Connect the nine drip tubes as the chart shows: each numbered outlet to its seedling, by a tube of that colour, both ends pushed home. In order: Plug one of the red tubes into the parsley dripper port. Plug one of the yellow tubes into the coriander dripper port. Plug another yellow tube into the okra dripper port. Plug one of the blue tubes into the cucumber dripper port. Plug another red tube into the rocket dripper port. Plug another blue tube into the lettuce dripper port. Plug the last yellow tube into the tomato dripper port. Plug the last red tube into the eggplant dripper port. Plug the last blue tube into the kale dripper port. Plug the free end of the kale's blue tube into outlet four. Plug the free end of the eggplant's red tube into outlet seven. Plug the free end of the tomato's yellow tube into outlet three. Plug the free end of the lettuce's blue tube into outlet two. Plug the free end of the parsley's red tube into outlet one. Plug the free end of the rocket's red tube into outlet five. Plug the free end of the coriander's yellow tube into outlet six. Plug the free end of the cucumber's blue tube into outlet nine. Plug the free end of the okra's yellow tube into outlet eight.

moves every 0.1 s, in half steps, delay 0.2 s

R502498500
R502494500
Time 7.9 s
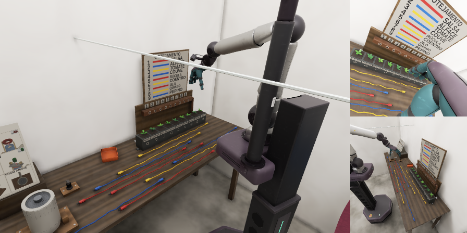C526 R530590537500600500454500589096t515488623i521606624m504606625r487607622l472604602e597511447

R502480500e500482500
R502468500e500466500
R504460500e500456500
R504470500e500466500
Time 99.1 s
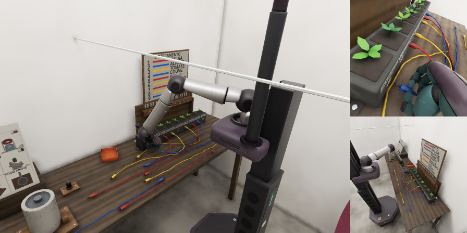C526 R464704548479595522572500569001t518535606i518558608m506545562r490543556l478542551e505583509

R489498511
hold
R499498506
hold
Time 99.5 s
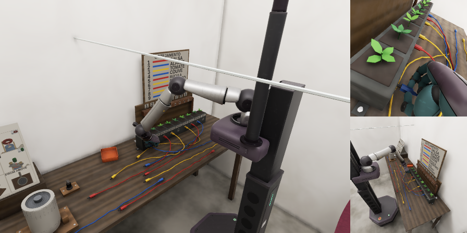C526 R462705550482597519572500569001t518535606i518558608m506545562r490543556l478542551e505585511

hold
R495498507
R491496511
R487496513
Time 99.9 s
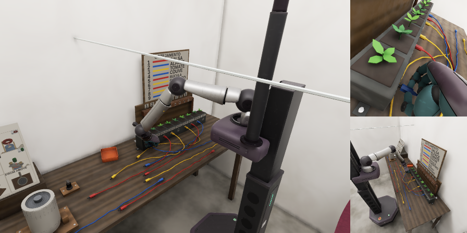C526 R462705550482597519572500569001t518535606i518558608m506545562r490543556l478542551e505585511

R487496513
R485496513
R483496516
hold
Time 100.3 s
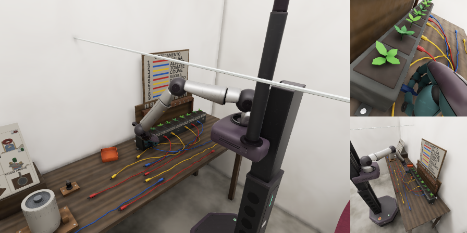C526 R461705551483597519573500569001t516536606i518558608m506545562r490543556l478542551e505587512

R483494514
hold
R489496511
hold
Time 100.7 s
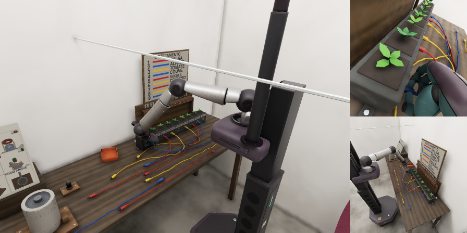C526 R460705552483597519573500568001t516536605i518558608m506545562r490543556l478542551e505587512

hold
R495498507
R500498502
R502498500
R504498498t503517490i504482489
R504498498t500506497i501493497
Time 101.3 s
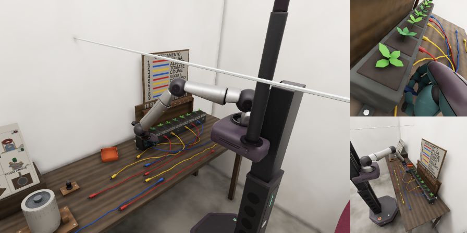C526 R460705552482596519573500569001t517536606i518558608m506545562r490543556l478542551e505587512

Rt499499500i500501500
Rt499497500i500503500
Rt499496501i499504499
hold
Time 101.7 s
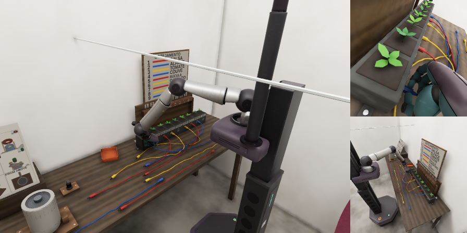C526 R460704552482596519573500569004t517534606i518560609m506545562r490543556l478542551e505586512

Rt500499500i500501500
Ri500501500m500499503r500498502l500499502
Rt501500499m500498507r500499504l500499503
Rt501500500m500498508r500498507l501497504
R502494502t501498500i500502500m500499507l501499505
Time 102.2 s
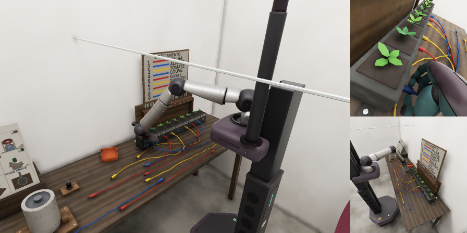C526 R461705551482596519572500569008t516531606i518563608m506544564r490542557l478541552e505586512

R504484498m500501505r500500504
R507472493r500500502l500500503
R517464484500506500500m500501502r500500502l500499502
R530462475500512500500l500500502e501458488
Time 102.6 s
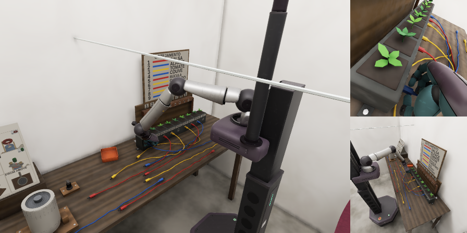C526 R461703551482596519572500569010t517530606i518565608m506543572r490541563l479540557e506584512

R554462471500524500500m500500501r500500502
R580462475502532502500r500499501
R604474496502540502500r500499501
R620490519500542500500
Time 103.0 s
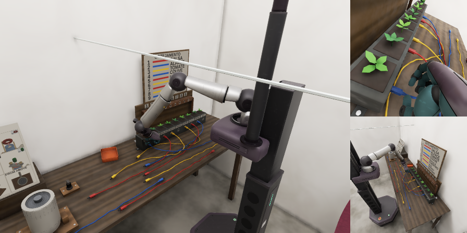C526 R466697547483596521578500562010t517529606i518565608m506544574r490541565l478539559e506575511

R628502536500544500500e524474542
R630508542500544500500e524482546
R628508542500542500500e526482546
R628508542500542500500
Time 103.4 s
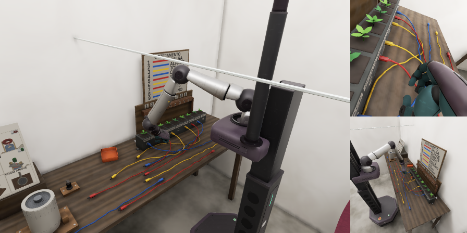C526 R487695550488596525591500541010t517529606i518565608m506544574r490540566l478540559e510569517

R628508542500542500500
R629508544500542500500
R629508544500542500500
R628508542500544500500e540498559
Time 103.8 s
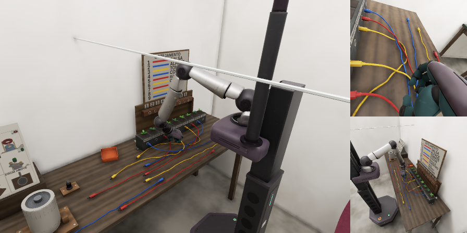C526 R509697558495596528599501517010t517529606i518565608m506544574r490540566l478540559e516566526

R628508542500544500500
R630508542500542498500
R630508542500542500500
R631508544502542500500
